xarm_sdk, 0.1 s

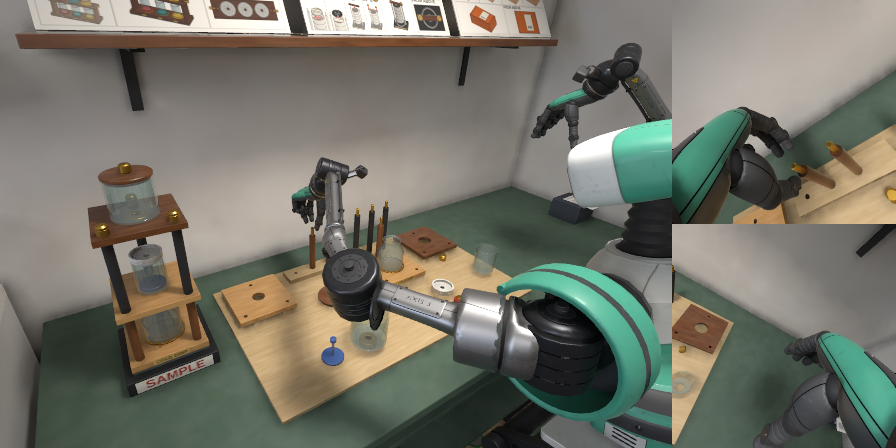R 438 -340 414, 0 0 -100, 98 -18 0, 96, tips 15 -12 123, 21 106 124, 4 106 125, -13 107 122, -28 104 102. L 740 208 177, 7 0 -100, -100 -1 -7, 30, tips 15 -25 124, 24 -70 125, 6 -70 125, -10 -40 66, -21 -39 60. Base. Camera -79 665 660, 74 -48 -46, -54 -84 2
right.set_servo_cartesian([437.5, -340.3, 414.2, -179.8, 0.3, 79.5])
right.set_gripper_position(850)
right.move_thumb(15.0, -12.0, 123.1)
right.move_index(21.1, 105.6, 124.2)
right.move_middle(4.0, 106.3, 125.3)
right.move_ring(-12.5, 106.7, 121.6)
right.move_little(-28.1, 104.4, 102.2)
left.set_servo_cartesian([740.1, 208.0, 177.1, -176.1, -0.1, -89.7])
left.set_gripper_position(266)
left.move_thumb(14.8, -24.5, 124.1)
left.move_index(24.2, -69.5, 125.3)
left.move_middle(6.4, -69.7, 125.3)
left.move_ring(-10.1, -39.8, 65.7)
left.move_little(-21.2, -38.7, 60.0)
base.move(0.0, 0.0, 0.0)

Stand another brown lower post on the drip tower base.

right.set_servo_cartesian([437.6, -340.2, 414.1, -179.8, 0.3, 79.5])
right.move_thumb(14.9, -12.0, 123.1)
left.set_servo_cartesian([740.0, 208.3, 150.6, -176.0, -0.1, -89.6])
left.move_thumb(14.9, -24.4, 124.1)
left.move_index(24.2, -69.6, 125.3)
left.move_middle(6.3, -69.8, 125.3)
left.move_ring(-10.1, -39.9, 64.9)
left.move_little(-20.9, -38.6, 60.0)
